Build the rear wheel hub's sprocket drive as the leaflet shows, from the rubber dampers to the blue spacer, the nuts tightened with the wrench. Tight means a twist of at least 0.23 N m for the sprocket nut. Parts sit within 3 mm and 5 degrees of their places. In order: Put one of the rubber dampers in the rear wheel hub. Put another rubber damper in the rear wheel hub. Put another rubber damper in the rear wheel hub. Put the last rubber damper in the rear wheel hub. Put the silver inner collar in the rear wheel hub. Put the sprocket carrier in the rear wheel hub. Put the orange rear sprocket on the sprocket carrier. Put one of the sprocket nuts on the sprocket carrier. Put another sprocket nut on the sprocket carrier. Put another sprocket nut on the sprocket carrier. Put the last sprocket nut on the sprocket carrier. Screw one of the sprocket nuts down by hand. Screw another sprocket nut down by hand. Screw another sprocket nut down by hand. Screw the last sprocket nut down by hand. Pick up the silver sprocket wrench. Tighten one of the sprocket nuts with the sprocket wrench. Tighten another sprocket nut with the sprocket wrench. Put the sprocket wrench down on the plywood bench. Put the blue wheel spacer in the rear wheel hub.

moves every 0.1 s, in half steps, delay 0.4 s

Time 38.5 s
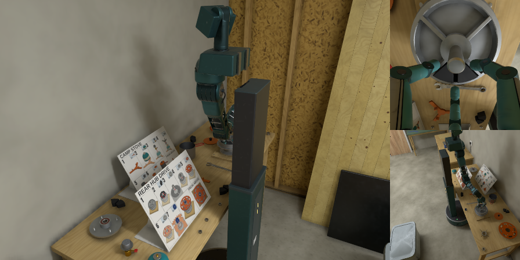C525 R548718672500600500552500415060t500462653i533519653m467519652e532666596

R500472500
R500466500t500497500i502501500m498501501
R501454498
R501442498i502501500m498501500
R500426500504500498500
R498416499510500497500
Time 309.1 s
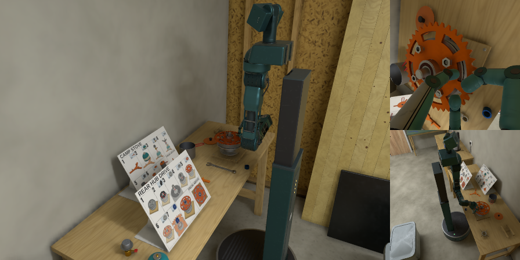C525 R571714682462585537561553441010t500500653i517510613m483510612e572680594

R497500463
R539502487t500497502
R538502530t500499501
R510500557
R485500531
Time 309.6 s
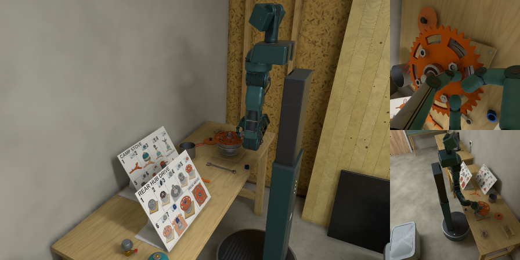C525 R566714678462585537561553441011t500501652i517510613m483510612e569680588

R471500489
R463500463t500499500
R461500455t500496502
R495500462t500493504
R540502482t500496502
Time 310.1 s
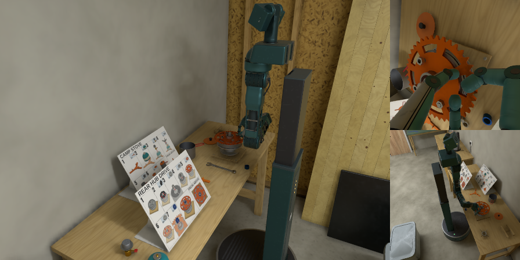C525 R570714685462585537561553441012t500502652i517510613m483510612e572680593

R541502495t500499500
hold
R504500501t500501500
hold
hold
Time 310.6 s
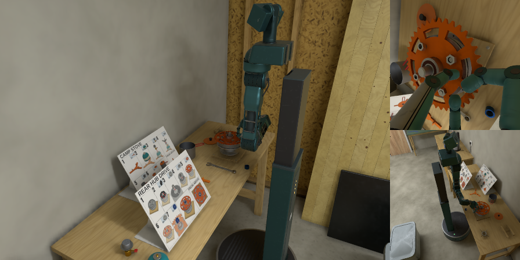C525 R571714677462585537561553441010t500500653i517510613m483510612e569680590

hold
R497500535
R492502561
R481502536
R471500492
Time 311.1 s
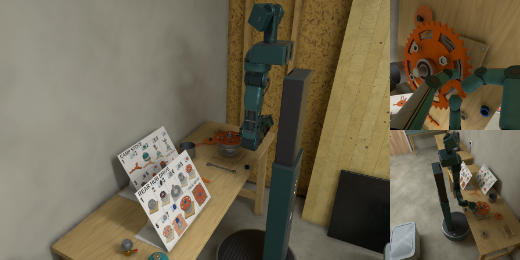C525 R572714677462585537561553441010t500500653i517510613m483510612e570680590

R463500466
R461500455t500495502
R494500461t500493504
R538500485t500495503
R537502527t500499501
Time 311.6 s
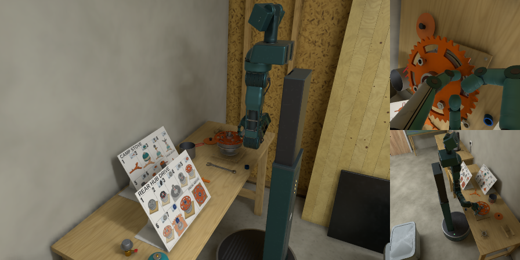C525 R570714684463585538561553440014t500506649i517510613m483510612e571680591

R510504557
R487502535
R470498490
R463498463
R462500453
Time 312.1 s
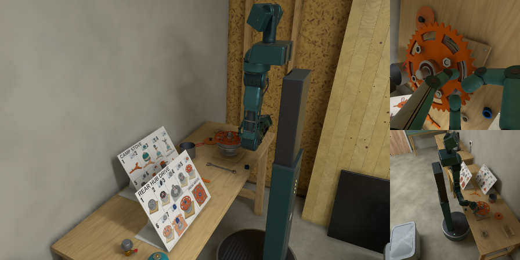C525 R571714682462585537561553441010t500499653i517510613m483510612e572680594

R494502461t500493504
R538502485t500495502
R536502529t500499500
R510502557
R486500532
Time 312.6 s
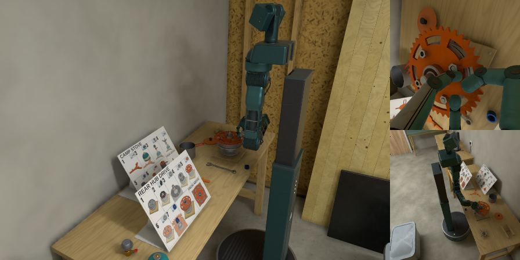C525 R566714679462585537561553441011t500501652i517510613m483510612e569680588

R471498489
R463498463
R461502455t500495503
R495502462t500493504
R539500487t500495503
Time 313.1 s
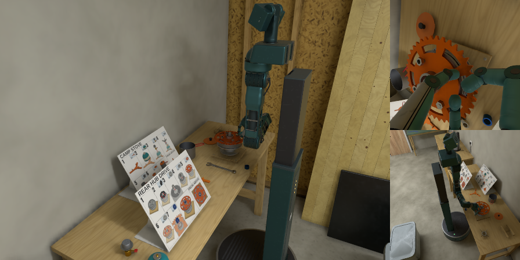C525 R570714685462585537561553441012t500503651i517510613m483510612e572680593

R538500530t500499501
R510502557
R486500532t500501499
R470498490
R461500465
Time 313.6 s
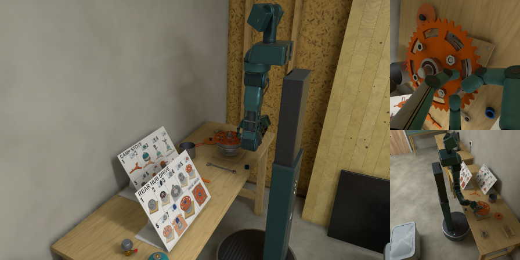C525 R571714678462585537561553441010t500499653i517510613m483510612e571680592

R462502453
R493502458t500493504
R538500485t500495503
R536500529t500499501
R510502557
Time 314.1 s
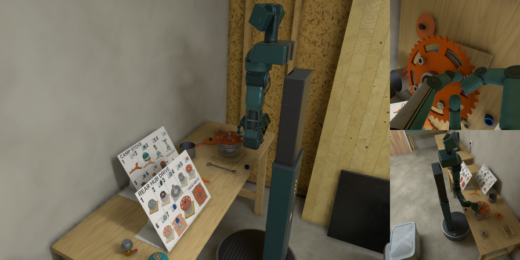C525 R567714681462585537561553441014t500506649i517510613m483510612e570680589

R486500532
R470498490
R461498465
R462500453t500495503
R495502459t500493504
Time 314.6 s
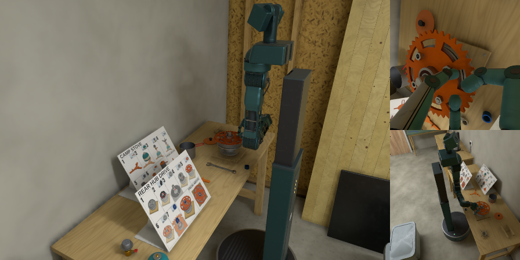C525 R571714685462585537561553441010t500500652i517510613m483510612e573680594

R538502485t500495502
R536500529t500499501
R510502557
R486500532t500501500
R470498490
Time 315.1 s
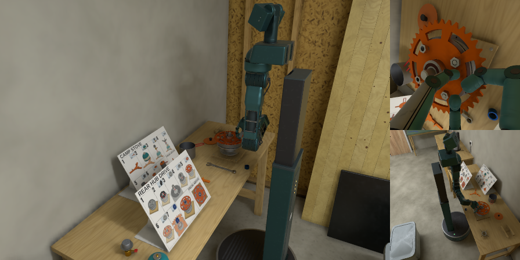C525 R568714677462585537561553441010t500501652i517510613m483510612e570680589

R461500465
R462502453t500496502
R492502457t500493504
R537500480t500494503
R540500497t500498501
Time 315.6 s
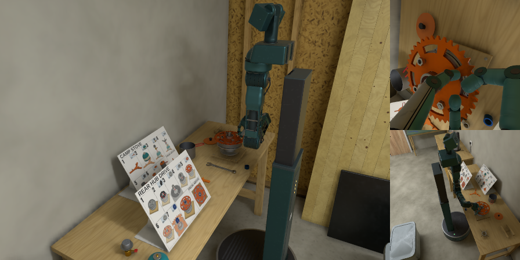C525 R570714685464585538561553441014t500506650i517510613m483510612e571680591

R520502503t500499500
Rt500501499
hold
hold
hold
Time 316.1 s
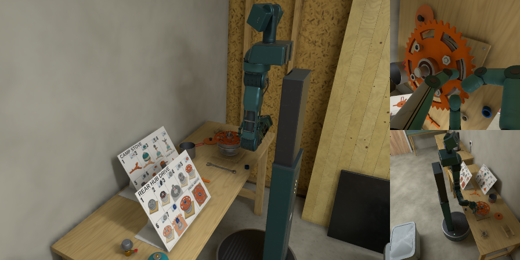C525 R572714677462585537561553441011t500499653i517510613m483510612e570680590

hold
R500500503
hold
hold
hold
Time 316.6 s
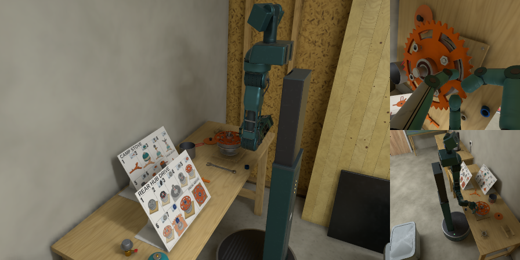C525 R572714677462585537561553441010t500500652i517510613m483510612e570680590

R495500531
R490500557
R482500534
R473500493t500499501
R465502467
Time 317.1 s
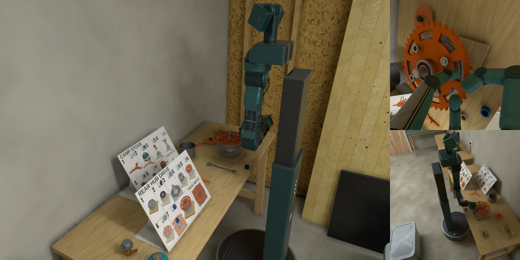C525 R572714678462585537561553441010t500500652i517510613m483510612e571680592

R465504457
R502502467t500493504
R541502488t500496502
R538502530t500499500
R510500557t500501500
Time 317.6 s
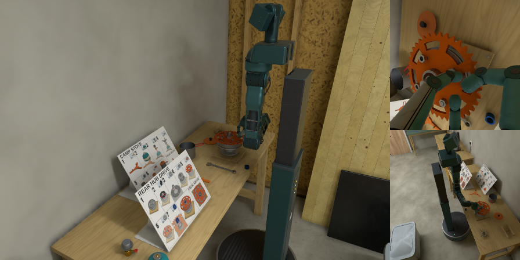C525 R567714681462585537561553441013t500505650i517510613m483510612e570680589

R485500531
R470498490
R463500463
R461502452t500497501
R484502447t500496502
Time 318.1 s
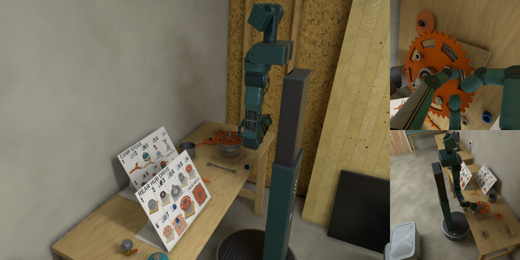C525 R571714685462585537561553441010t500500653i517510613m483510612e573680594

R507502449t500494503
R503500458
R505496484t500501500
R507500500t500501499
hold
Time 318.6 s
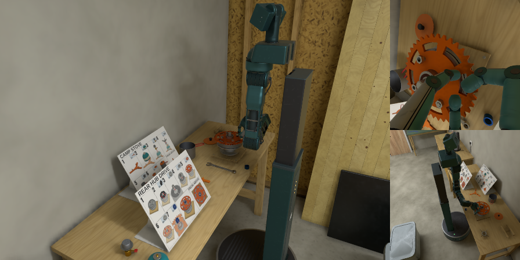C525 R571715680462585537560553440011t500499653i517510613m483510612e570680589

R507500508
R500484500
R495464496
R494450501503500500500
R492444511507498498500
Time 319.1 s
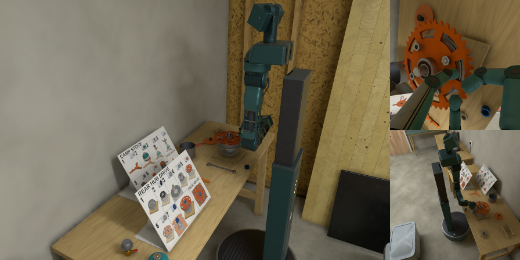C525 R572714678462585537561553441010t500500652i517510613m483510612e570680590

R481444533515496493500
R466448550524496490500
R454454553527494487500
R447460548527492483500
R444456546521490478500
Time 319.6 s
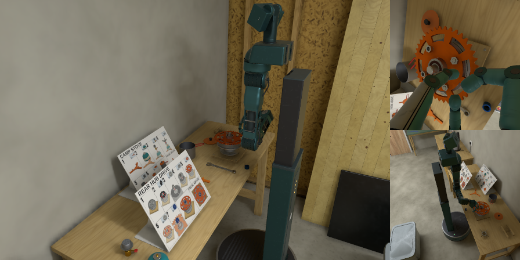C525 R571703679463584540562554443010t500500652i517510613m483510612e571680592

R445450544512488474500
R449446542504488471500
R455450541498490472500
R460462535498494479500
R467474525501496486500
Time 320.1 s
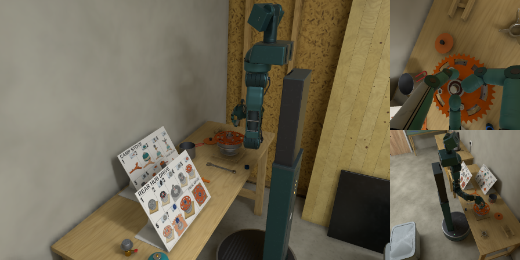C525 R557690693473580554575552460010t500500652i517510613m483510612e574680598

R482488511503496492500
R494496501
hold
hold
hold
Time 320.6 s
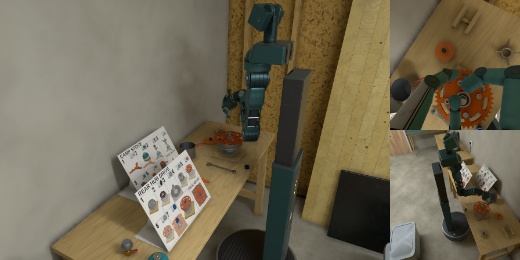C525 R547679703487584553587535466010t500500652i517510613m483510612e573678614

R499500502
R500500503
hold
R502500501
hold
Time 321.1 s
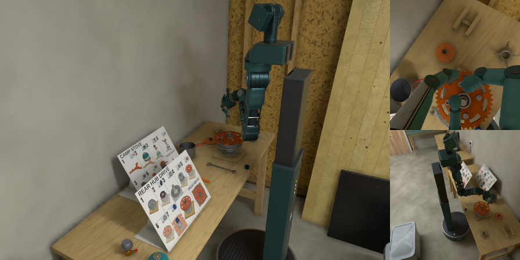C525 R547679703486583554587536467010t500500652i517510613m483510612e573678614

hold
hold
R504500505505498494500
R510498510509496487500
R514494515514494481500
R516490519520492473500
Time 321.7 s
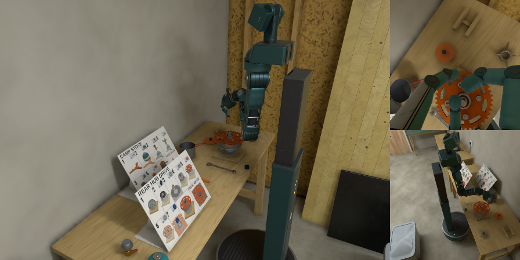C525 R547679703486583554587536467010t500500652i517510613m483510612e573678614

R518486526526488464500
R522482528529486460500
R522476531533484455500
R520470530534482450500
R514468528533480448500
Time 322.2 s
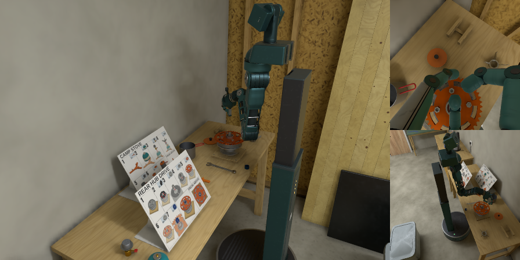C525 R551678707498577564594523476010t500500652i517510613m483510612e572678614

R511466525533480448500
R506464522532480446500
R500462520530478448500
R495462516529478447500
R491466513527478446500
